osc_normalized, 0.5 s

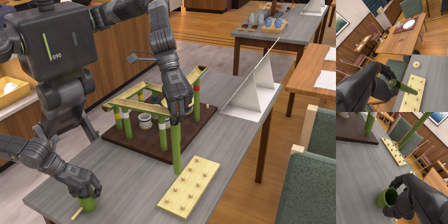R 491 -228 65, 0 0 -100, 69 73 0, 52, tips 15 9 124, 24 76 125, 6 77 126, -10 41 66, -22 39 59. L 658 36 314, 0 0 -100, -92 40 0, 19, tips 15 -29 124, 24 -63 125, 7 -63 125, -10 -43 56, -22 -42 51. Base. Camera 1198 -459 801, -63 55 -54, 69 72 -6

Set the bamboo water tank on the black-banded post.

[0.071, 0.012, 0.218, 0.000, 0.000, 0.000, 0.28, 0.002, 0.085, 0.000, -0.006, -0.054, -0.005, 0.000, -0.044, -0.007, 0.000, 0.000, -0.033, 0.005, 0.006, -0.019, 0.000, 0.000, 0.000, 0.000, 0.000, 0.000, 0.91, 0.000, 0.000, 0.000, 0.000, 0.000, 0.000, 0.000, 0.000, 0.000, 0.000, 0.000, 0.000, 0.000, 0.000, 0.000, 0.000, 0.000, 0.000]
